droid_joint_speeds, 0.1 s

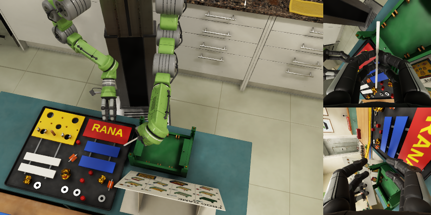R joints -48 -54 33 114 110 65 46, 400 -91 161, 88 0 -47, -47 0 -88, 42, tips 18 -29 146, 18 29 146, -18 29 146, -18 -29 146. L joints -8 12 66 18 128 159 -25, 497 72 179, -38 -22 -90, 77 46 -44, 0, tips 18 7 146, 18 -8 146, -18 -8 146, -18 7 146. Torso joints 763. Base. Camera 1058 139 1363, -51 1 -86, 3 100 0

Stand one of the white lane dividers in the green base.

[0.00, 0.02, -0.02, 0.08, 0.02, 0.06, -0.09, 0.66, 0.000, 0.000, 0.000, 0.000, 0.000, 0.000, 0.000, 0.000, 0.000, 0.000, 0.000, 0.000, 0.40, -0.97, 0.76, 0.53, 0.36, -0.85, 1.49, 1.00, 0.000, 0.000, 0.000, 0.000, 0.000, 0.000, 0.000, 0.000, 0.000, 0.000, 0.000, 0.000, -0.020, 0.000, 0.000, 0.00]
